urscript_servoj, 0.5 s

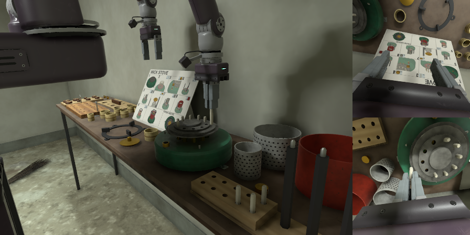R joints -5 23 59 69 0 30 5, 445 -154 192, -1 0 -100, 0 100 0, 9. L joints 7 38 -3 102 1 43 -8, 487 240 337, 0 -1 -100, 0 100 -1, 94. Torso joints 876. Base. Camera -36 -625 352, 57 77 -28, 80 -60 -6
servoj([-0.0913, 0.3934, 1.0246, 1.2115, -0.0068, 0.5202, 0.0959]) # right
rq_move(232) # right
servoj([0.1239, 0.6576, -0.0468, 1.7739, 0.0111, 0.7551, -0.1322]) # left
rq_move(0) # left
set_torso([0.876])
set_base([0.000, 0.000, 0.0000])

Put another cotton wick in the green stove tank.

servoj([-0.1991, 0.4675, 0.9480, 1.1303, -0.0044, 0.6030, 0.2011]) # right
rq_move(255) # right
servoj([0.1242, 0.6568, -0.0467, 1.7749, 0.0122, 0.7551, -0.1333]) # left
set_base([0.000, 0.000, 0.0003])
